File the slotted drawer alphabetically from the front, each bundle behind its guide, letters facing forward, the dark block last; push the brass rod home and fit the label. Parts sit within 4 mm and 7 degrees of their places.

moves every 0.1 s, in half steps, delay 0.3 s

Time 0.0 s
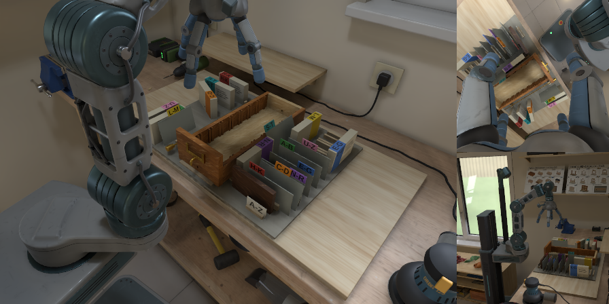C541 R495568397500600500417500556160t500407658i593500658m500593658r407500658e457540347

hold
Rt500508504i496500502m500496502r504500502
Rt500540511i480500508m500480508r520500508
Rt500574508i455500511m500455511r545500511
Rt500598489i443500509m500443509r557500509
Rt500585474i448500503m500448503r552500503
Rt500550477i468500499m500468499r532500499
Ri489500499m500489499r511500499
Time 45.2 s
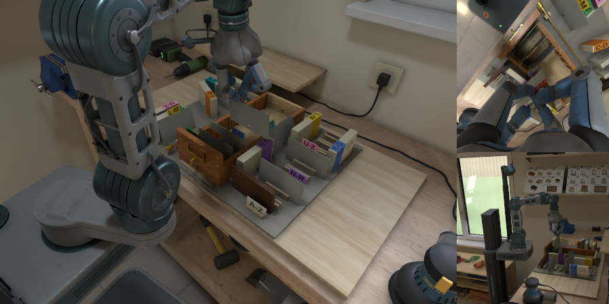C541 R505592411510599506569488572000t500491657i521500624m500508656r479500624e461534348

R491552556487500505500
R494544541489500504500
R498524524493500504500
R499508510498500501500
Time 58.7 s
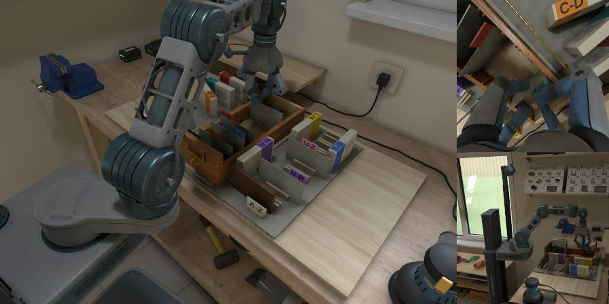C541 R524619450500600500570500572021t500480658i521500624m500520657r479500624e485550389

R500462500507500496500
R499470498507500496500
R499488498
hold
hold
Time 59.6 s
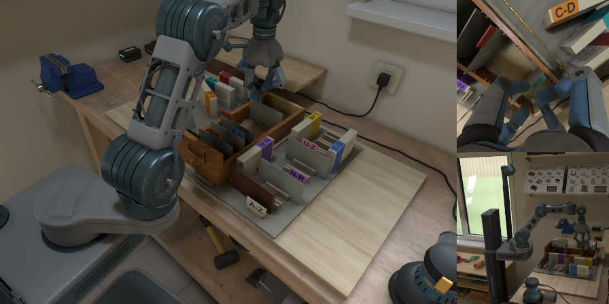C541 R524613449503600504569495572020t500480657i521500624m500520657r479500624e483548386

R412488512497446499500e458468495
R388488510497430499500e446462487
R373490500496416500500e441464479
R365494486496408500500e443466471
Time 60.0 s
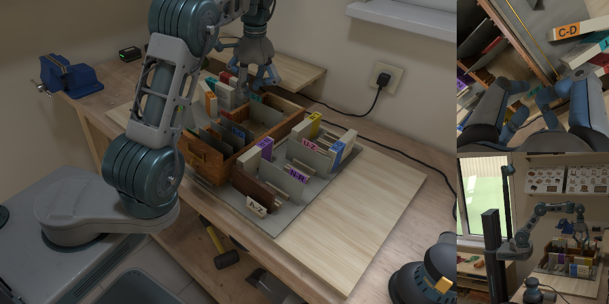C541 R512612452502600504549496587020t500480657i521500624m500520657r479500624e478544385

R365500475496406500500e447470461
R374506462496408500500e456476456
R390512458496414500500e467482455
R409514456497424502500e476488459
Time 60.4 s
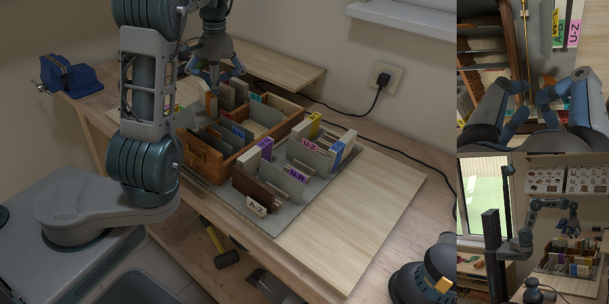C541 R484611449501600502486498599020t500480657i521500624m500520657r479500624e465537378

R430514460497438502500e484494465
R454512469497456502500e490498476
R476506482498476501500
R492502493498492501500
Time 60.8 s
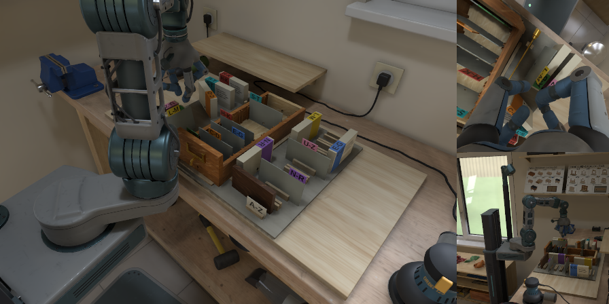C541 R464614440501600501435500576020t500480657i521500624m500520657r479500624e459534369

hold
hold
R499514503500502500500
R499528503
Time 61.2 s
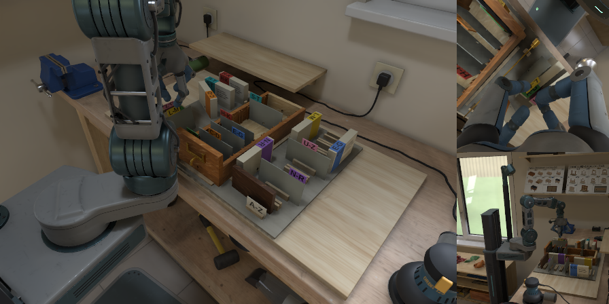C541 R461615438500600500427500568020t500480657i521500624m500520657r479500624e459534367

R499532503500502500500
R500528500
R499516498
hold
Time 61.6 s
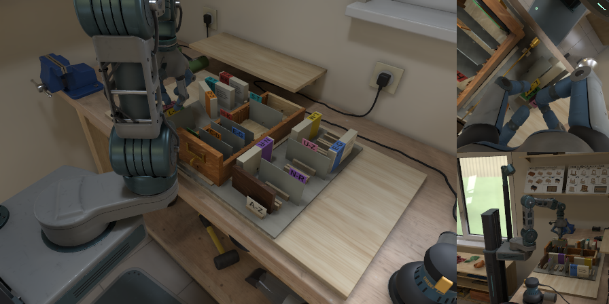C541 R461619438500600500427500569020t500480657i521500624m500520657r479500624e459534369

R500500500
hold
Rt500511499m500494500
hold
Rt500510499m500493500
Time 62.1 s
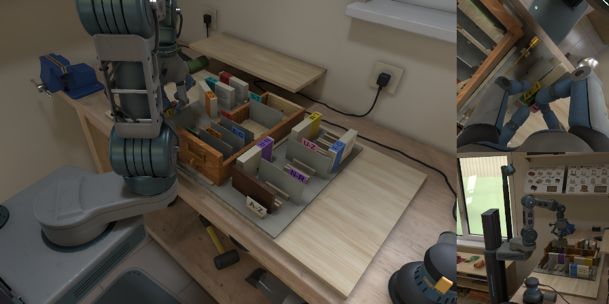C541 R461621438500600500428500569020t500480657i521500624m500520657r479500624e459534369

Rm500493499
Rm500493499
hold
Rt500502500m500493498
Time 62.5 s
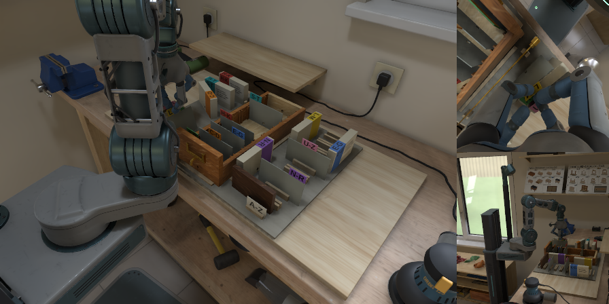C541 R461621438500600500428500569003t500491657i521500624m500513657r479500624e459534369

Rt500503499m500492497
Rt500504499m500490496
Rt500505498m500489494
Rt500506497m500488493
Rt500507496m500490494
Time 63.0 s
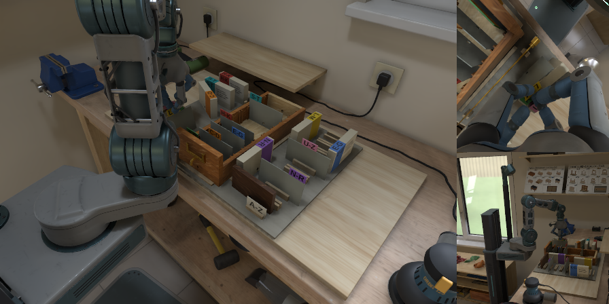C541 R461621438500600500428500569000t500491658i521500624m500508657r479500624e459534369

hold
R500496500
R500478500
R501452502
R500422500
R500402500
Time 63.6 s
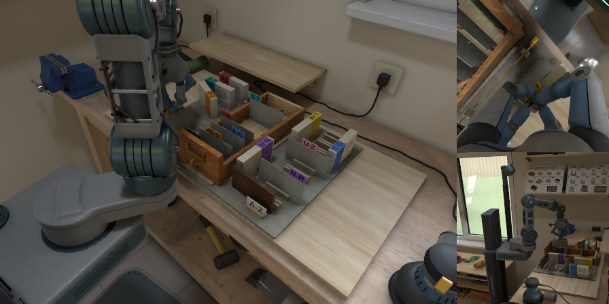C541 R461621438500600500428500569000t500492657i521500624m500508657r479500624e459534369

R505406493507504500500
R513424486513512499500
R533450481513530499500
R553468483510546501500
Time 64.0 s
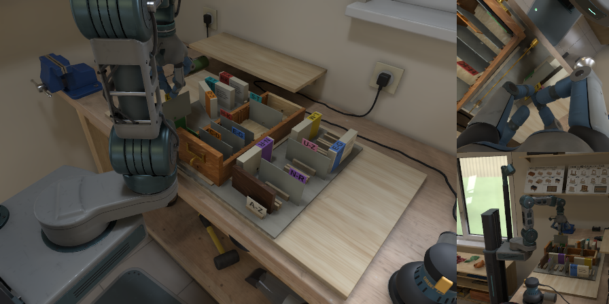C541 R461603438500600501428499569000t500492657i521500624m500508657r479500624e458534364

R570478485508560502500
R579480484508568502500
R581486485505572501500
R583494488504574502500
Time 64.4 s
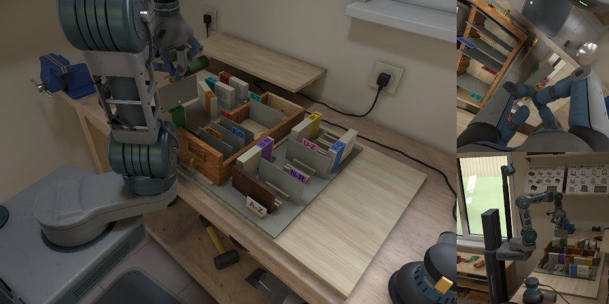C541 R469593435502599510448492585000t500492657i521500624m500508657r479500624e458534356

R585498490501574502500
R583500488501574502500
R579502489503572501500
R573502490503566501500
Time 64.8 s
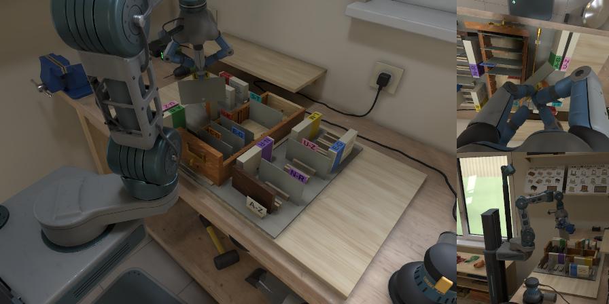C541 R487591432506599512499488599000t500492657i521500624m500508657r479500624e458534358

R556504493500550500500
R538510498497534499500e515500530
R531532505492526502500
R532554507489524504500
